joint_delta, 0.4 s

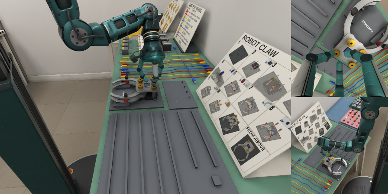R joints 2 2 100 -41 -111 -84, 368 -75 92, -1 0 -100, 34 94 0, 29, tips 0 -23 152, 20 12 152, -20 12 152. Torso joints 811. Base. Camera 17 -581 446, 43 69 -58, 84 -54 -2

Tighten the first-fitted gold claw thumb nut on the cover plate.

R440461544495565413502t500499500i501500500m499500500 B500500500
